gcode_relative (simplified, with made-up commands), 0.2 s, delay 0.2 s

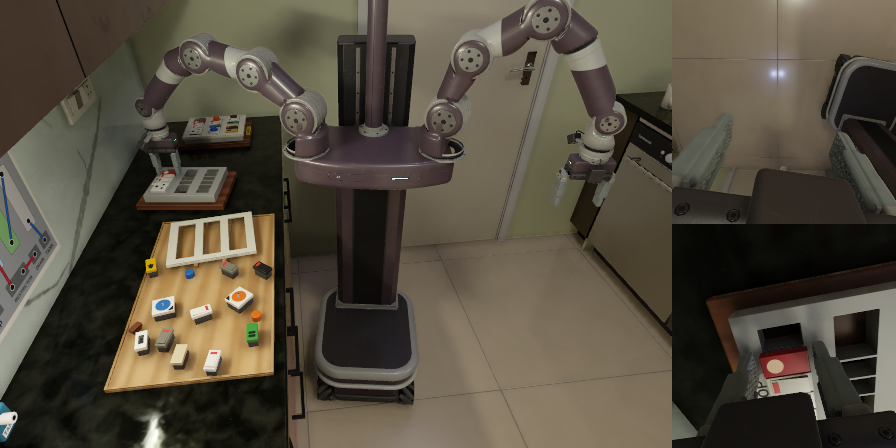R -66 -674 64, -1 0 -100, -4 100 0, 53. L 179 525 138, 0 0 -100, 0 -100 0, 94. Base. Camera 1131 -27 770, -79 -6 -61, -6 100 -2

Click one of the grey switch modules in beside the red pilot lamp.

T1 G91 G1 X4.0 Y2.3 Z12.0 A0.2 B0.1 C0.3 S53.2
